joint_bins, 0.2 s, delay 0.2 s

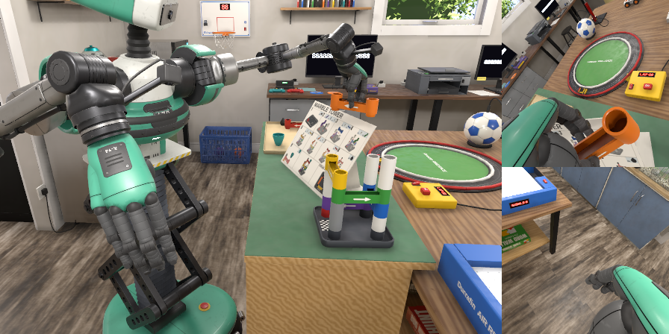R joints 78 63 -48 92 -110 91 -123, 560 -348 1074, -8 33 -94, 85 -47 -24, 96, tips 15 -12 123, 21 106 124, 4 106 125, -13 107 122, -28 104 102. L joints 114 68 -92 95 61 -116 102, 485 464 1100, 0 0 -100, -4 -100 0, 21, tips 15 -27 124, 23 -63 125, 6 -63 125, -10 -43 56, -22 -42 51. Torso joints 256. Base. Camera 926 -592 1338, -58 71 -38, 77 63 0

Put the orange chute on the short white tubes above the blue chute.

128 128 128 128 128 128 128 255 128 128 128 128 128 128 128 128 128 128 128 128 128 128 128 155 106 88 112 154 128 160 16 128 128 128 128 128 128 128 128 128 128 128 128 128 128 128 128 128 128 128
